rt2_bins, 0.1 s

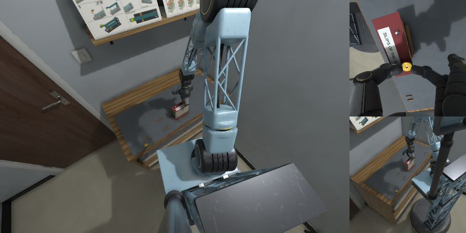R 566 -59 946, 0 0 -100, 100 2 0, 18, tips 0 -24 158, 30 106 171, 0 17 160, -30 109 169. Base. Camera 4 184 1736, 48 -14 -86, -28 -96 0

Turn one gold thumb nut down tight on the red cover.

0 128 128 128 127 128 86 249 128 128 128 128 126 129 128 128 128 128 125 130 128 128 128
